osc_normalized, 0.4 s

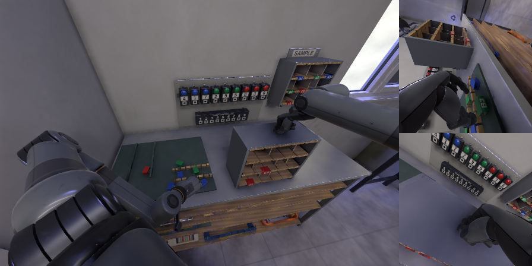R 688 35 280, -14 -7 -99, 76 64 -16, 0, tips 37 65 100, 25 43 64, 6 40 65, -13 37 59. L 364 295 67, 39 56 -73, -89 45 -13, 29, tips 17 -15 124, 26 -77 125, 6 -44 75, -13 -40 67. Base. Head 37 38. Camera 111 50 644, 64 47 -61, 60 -80 0

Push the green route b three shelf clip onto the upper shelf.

[0.000, 0.000, 0.000, 0.000, 0.000, 0.000, 1.00, 0.000, 0.000, 0.000, 0.000, 0.007, -0.004, 0.000, 0.000, 0.000, 0.000, 0.000, 0.000, 0.052, 0.042, -0.158, -0.006, 0.001, -0.024, 0.40, 0.000, 0.000, 0.000, 0.000, 0.000, 0.000, 0.000, 0.000, 0.000, 0.000, 0.000, 0.000, 0.000, 0.000, 0.000, 0.000, 0.000]
